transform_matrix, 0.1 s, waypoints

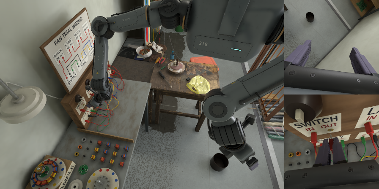R 339 -659 215, 12 -69 -71, -99 -17 0, 12. L 457 153 466, -22 48 -85, 67 71 22, 94. Camera 771 -65 1040, -59 -28 -76, -39 92 -4
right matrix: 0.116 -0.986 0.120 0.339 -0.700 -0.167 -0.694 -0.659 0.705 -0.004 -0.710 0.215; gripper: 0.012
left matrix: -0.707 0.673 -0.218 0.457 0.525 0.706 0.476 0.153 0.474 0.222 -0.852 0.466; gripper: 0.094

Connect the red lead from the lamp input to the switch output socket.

right matrix: 0.121 -0.986 0.118 0.342 -0.700 -0.169 -0.694 -0.688 0.704 0.001 -0.710 0.216; gripper: 0.000
left matrix: -0.713 0.664 -0.224 0.457 0.517 0.714 0.473 0.153 0.474 0.222 -0.852 0.465
